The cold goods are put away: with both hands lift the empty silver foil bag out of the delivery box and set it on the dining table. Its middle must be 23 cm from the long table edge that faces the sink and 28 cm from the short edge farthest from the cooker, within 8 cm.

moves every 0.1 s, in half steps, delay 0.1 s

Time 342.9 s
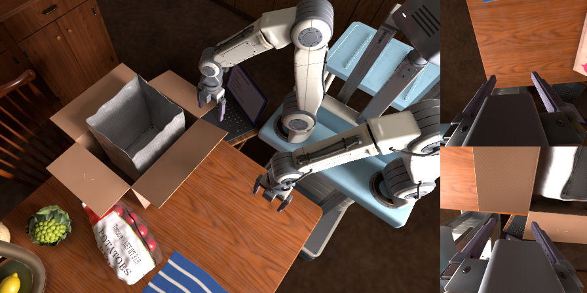C561 R500720408500600500421500561080e557612396 L545721326500600500421500562080e608619332

hold
R492490508 L486496509500500504500
R479476519500502502500 L467492522502498508500
R460458534500502504500 L438484539505498514500
R440444543500502506500 L413480557507498520500
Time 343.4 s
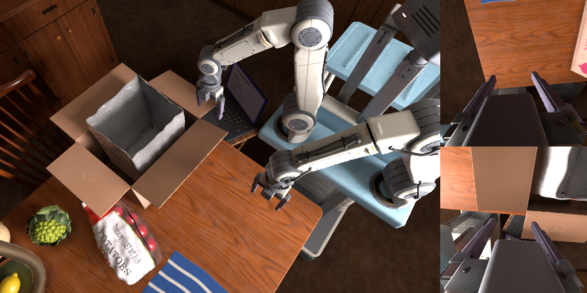C561 R498718409499600500421500562080e557612396 L543720327498600501421498561080e608619332

R422436546500502506500 L393474568509498524500
R410434545498500508497 L384472574511498527497
R400438539498500508500 L380470577511496527500
R394444534499500510500 L378470579512496529496
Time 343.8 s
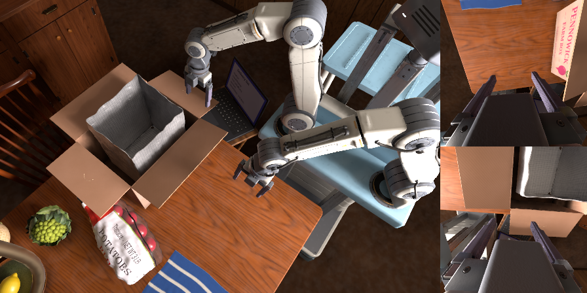C561 R484707417495600500422497562077e552613398 L525716339484598506421483560077e602623335

R387452526499498510500 L376470581512496529500
R381460520499498512500 L378472581512496529500
R377470513497498512500 L376474583512496531500
R370478507497498512497 L378476583512498531500
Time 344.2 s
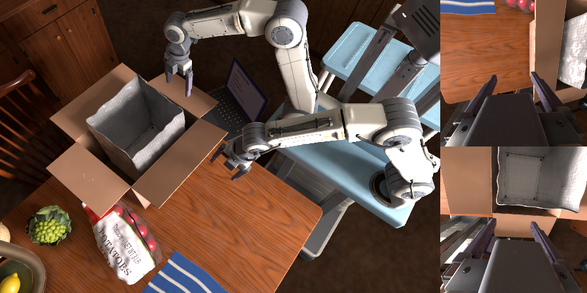C561 R469701420491600499422493562077e544616401 L508712350471595511423470557076e596626338

R366488501497498512500 L376478583512498531497
R364496497497498512500 L376480583512498529500
R362504495497500512500 L376484581512496529500
R359512494497500514500 L376490583512496531500
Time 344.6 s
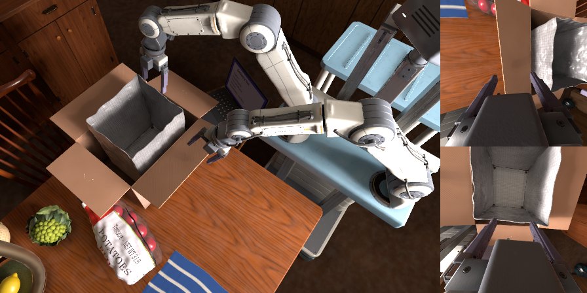C561 R448699421485599497421490561074e530623404 L489709363456588516429455553073e588633343

R361518491499500514500 L380496581512496531500
R365522491499498516497 L384502578512498529500
R379522492499500516497 L398508570509498526500
R400518493499500514500 L415512557509498522500
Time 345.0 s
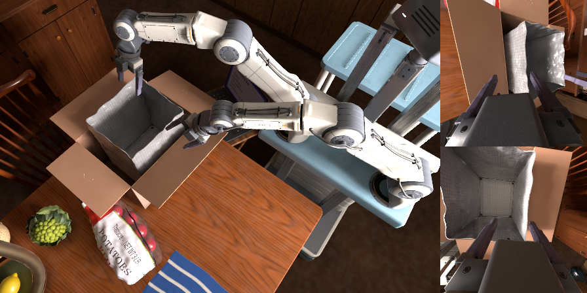C561 R427702420478597496422485561071e514636406 L470708376442579520436441549073e579645348

R430512494501500510500 L442510539505498516500
L467506524
L487502511502500506500
R494500500
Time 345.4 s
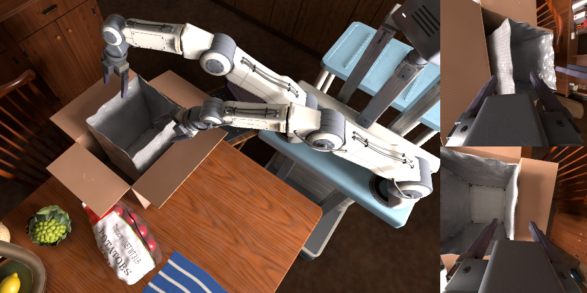C561 R416704419474596496423482561071e505648407 L461710382436574521440435547073e573656352

hold
hold
R500502500 L498500500
R498516500 L494512502
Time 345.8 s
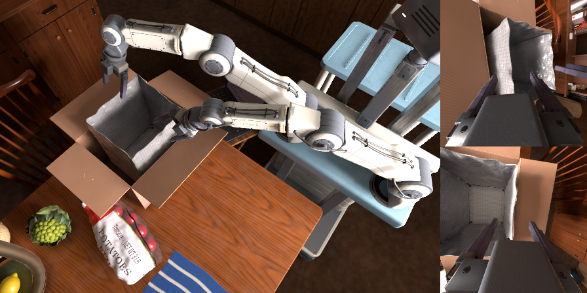C561 R415704419473596496423481561071e504649407 L460710382435573522441434546073e573656352

R496534500 L488528503500500500497
R494554500 L484546505
R492566498500500500493 L480556507500500500492
R490572499 L478560507
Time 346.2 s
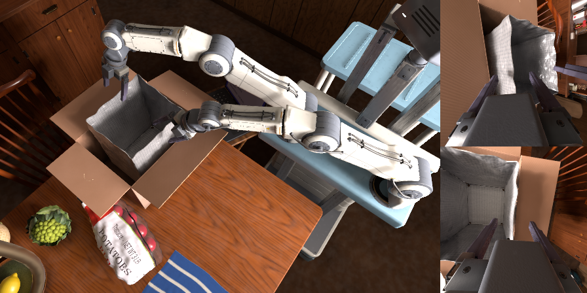C561 R415709419473596496423481561071e504649407 L459714383435573522441434546063e572660352

R490572499500500502491 L478560509500500500497
R492564498 L480554507
R494552498500500500484 L484544505500500500484
R496532498
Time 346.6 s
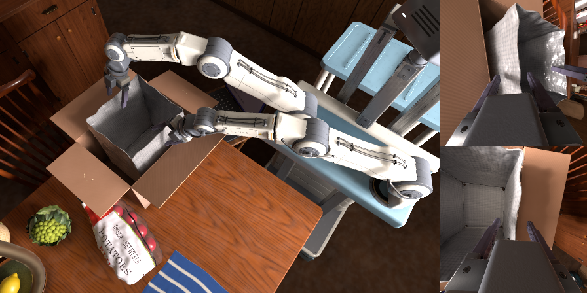C561 R413720419473596496423481561046e502651407 L455723384435573522441434546046e568669353

R498516498500500500478 L498512500500500500478
L504500498
R500502500500500500486 L506494498500500500490
R500500500 L506492498500500500490
